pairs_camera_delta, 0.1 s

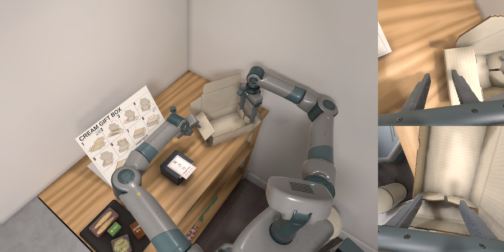R 311 -68 1474, 0 64 77, -43 -69 58, 89. L 25 19 1410, 32 12 94, 77 -62 -18, 52. Base. Camera 1182, 0 -63 -77

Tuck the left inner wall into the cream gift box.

R: position x=+1 y=+9 z=+12 rotation rx=+0.9 ry=-0.3 rz=+0.2 grip=+1 | L: position x=+38 y=-26 z=+11 rotation rx=+9.4 ry=-3.1 rz=-4.4 grip=+1 | base forward=+0 left=+0 turn_left=+0.0
